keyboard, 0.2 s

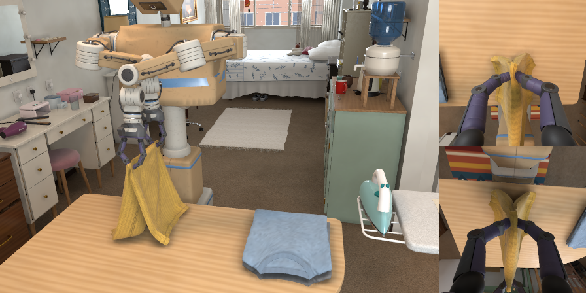R -268 545 1408, 0 100 0, 98 0 -22, 2, tips 0 -10 143, 0 9 144. L -315 543 1205, -6 97 -25, -97 0 22, 3, tips 0 11 144, 0 -9 144. Base. Camera 831, -1 37 93, 100 3 0

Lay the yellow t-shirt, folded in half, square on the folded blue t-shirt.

R> a1 r23 s1 x2 L> r22 s2 x3
